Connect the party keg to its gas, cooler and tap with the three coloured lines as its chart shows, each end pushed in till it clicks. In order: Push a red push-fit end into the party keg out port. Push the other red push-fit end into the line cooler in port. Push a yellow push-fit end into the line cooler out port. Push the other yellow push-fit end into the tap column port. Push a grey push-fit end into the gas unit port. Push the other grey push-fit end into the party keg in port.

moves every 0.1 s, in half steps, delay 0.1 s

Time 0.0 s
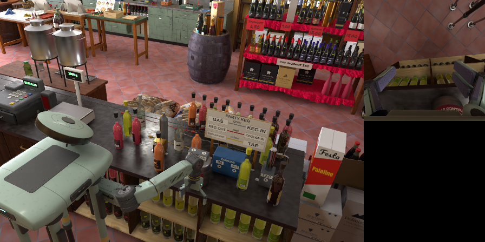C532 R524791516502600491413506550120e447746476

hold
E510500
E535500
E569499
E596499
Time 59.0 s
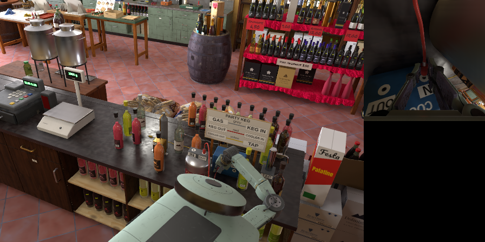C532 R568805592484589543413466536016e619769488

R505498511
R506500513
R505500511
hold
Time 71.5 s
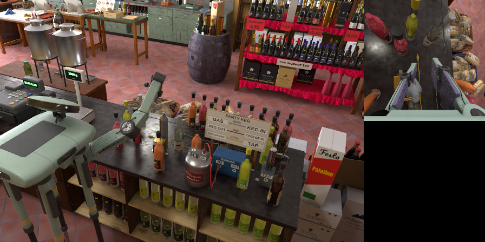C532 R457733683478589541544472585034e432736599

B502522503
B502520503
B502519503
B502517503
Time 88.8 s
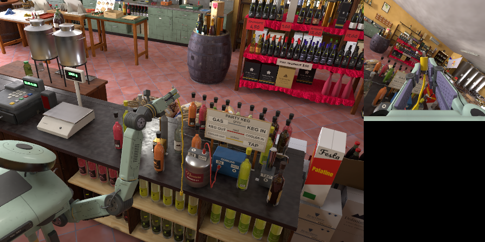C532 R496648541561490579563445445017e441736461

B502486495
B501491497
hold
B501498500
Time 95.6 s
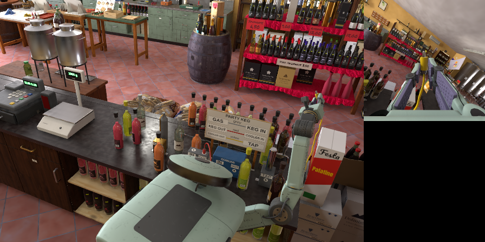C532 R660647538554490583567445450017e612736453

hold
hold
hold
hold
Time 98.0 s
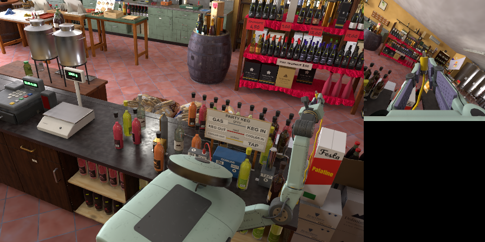C532 R660647538554490583567445450017e612736453

hold
hold
hold
hold
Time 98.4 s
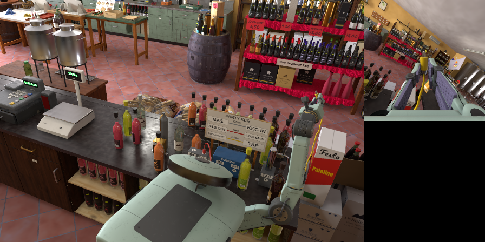C532 R660647538554490583567445450017e612736453

hold
hold
hold
hold
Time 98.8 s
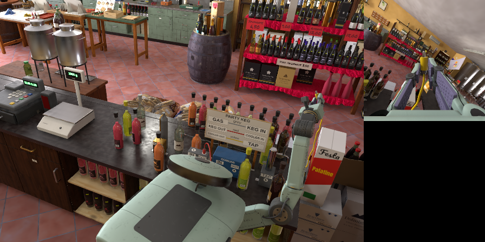C532 R660647538554490583567445450017e612736453

hold
hold
hold
hold
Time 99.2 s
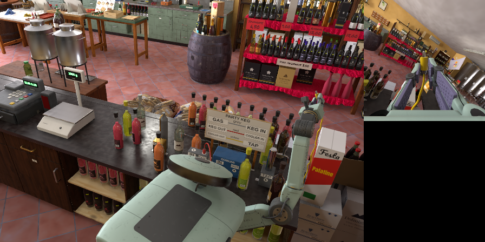C532 R660647538554490583567445450017e612736453

hold
hold
hold
hold
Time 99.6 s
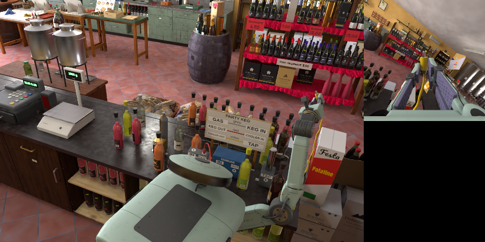C532 R660647538554490583567445450017e612736453

hold
hold
hold
hold
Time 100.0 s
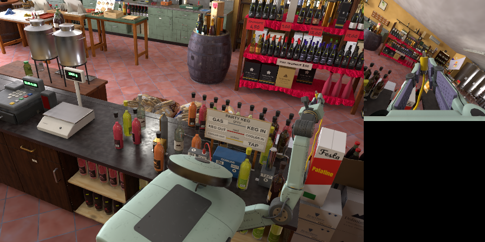C532 R660647538554490583567445450017e612736453

hold
hold
hold
hold
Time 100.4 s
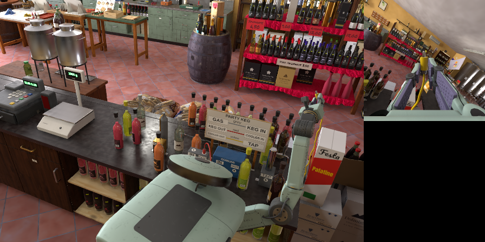C532 R660647538554490583567445450017e612736453

hold
hold
hold
hold
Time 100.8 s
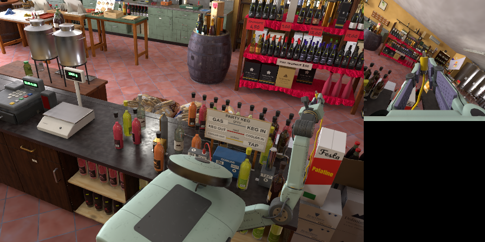C532 R660647538554490583567445450017e612736453

hold
hold
hold
hold
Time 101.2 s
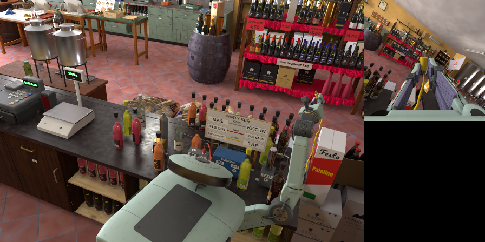C532 R660647538554490583567445450017e612736453

hold
hold
hold
hold
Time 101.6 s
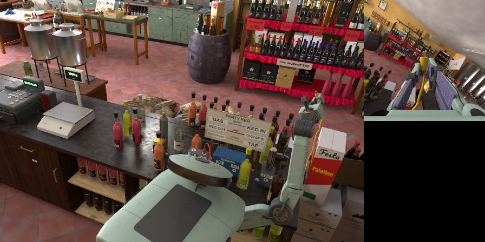C532 R660647538554490583567445450017e612736453

hold
hold
hold
hold
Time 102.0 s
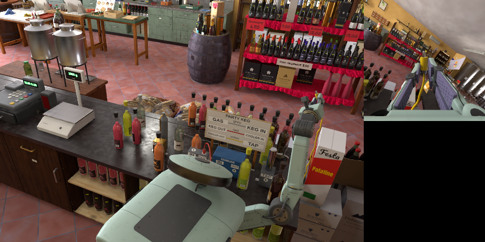C532 R660647538554490583567445450017e612736453

hold
hold
hold
hold
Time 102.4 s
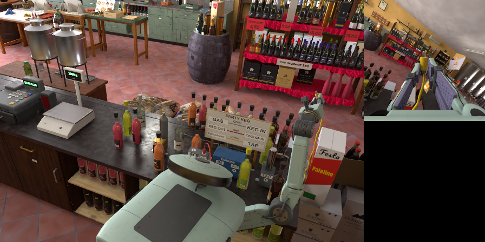C532 R660647538554490583567445450017e612736453

hold
hold
hold
hold
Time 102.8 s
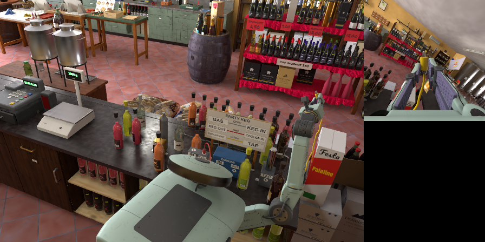C532 R660647538554490583567445450017e612736453

R493506490500496500500
R479516477500490500500
R462530459497482499500
R446542445496476500500
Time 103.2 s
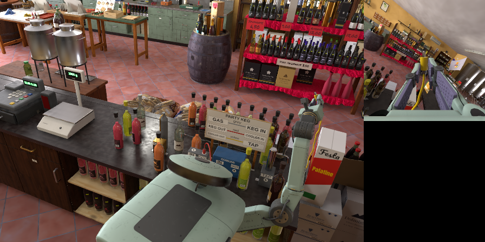C532 R658649536552490585568445452017e613738451

R430552438495472498500
R421558438492470498500
R417564442489470497500
R416566450486472496500e507560471
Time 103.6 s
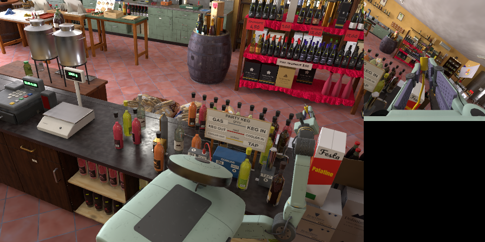C532 R645659524536492593575443466017e615751441

R413570456484474495500e505554475
R411576461481476494500e503544480
R414578471479478495500e498540476
R413584477475478495500e497536477
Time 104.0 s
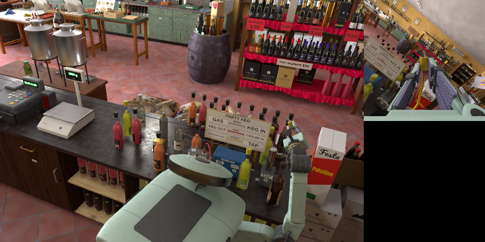C532 R627674514519500598577438485017e616762435

R416586484471480497500e496524484
R419592489470482498500
R425594495469484501500
R429596499466488505500
